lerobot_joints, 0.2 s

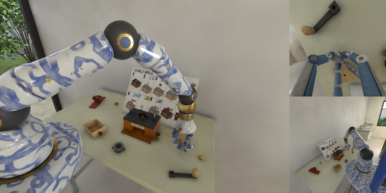R joints 37 58 -2 77 -12 47 -79, 472 -382 49, -12 -14 -98, 64 75 -18, 20, tips 0 -16 147, 15 9 147, -17 11 147. Torso joints 586. Base. Camera 7 -428 530, 77 43 -47, 50 -86 3
{"j1.pos": 37.1, "j2.pos": 57.7, "j3.pos": -1.8, "j4.pos": 76.6, "j5.pos": -12.4, "j6.pos": 46.8, "j7.pos": -79.1, "grip.pos": 14, "thumb_x.pos": 0.0, "thumb_y.pos": -16.0, "thumb_z.pos": 146.8, "index_x.pos": 15.1, "index_y.pos": 9.2, "index_z.pos": 146.6, "middle_x.pos": -17.1, "middle_y.pos": 10.8, "middle_z.pos": 147.2, "t1.pos": 586.1, "forward.pos": 0.0, "left.pos": 0.0, "turn_left.pos": 0.0}

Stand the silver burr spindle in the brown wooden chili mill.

{"j1.pos": 40.1, "j2.pos": 59.4, "j3.pos": 1.7, "j4.pos": 72.2, "j5.pos": -13.9, "j6.pos": 48.0, "j7.pos": -88.6, "grip.pos": 4, "thumb_x.pos": 0.0, "thumb_y.pos": -5.9, "thumb_z.pos": 142.4, "index_x.pos": 3.0, "index_y.pos": 2.0, "index_z.pos": 140.3, "middle_x.pos": -4.7, "middle_y.pos": 2.5, "middle_z.pos": 140.8, "t1.pos": 586.1, "forward.pos": 0.0, "left.pos": -0.1, "turn_left.pos": 0.0}
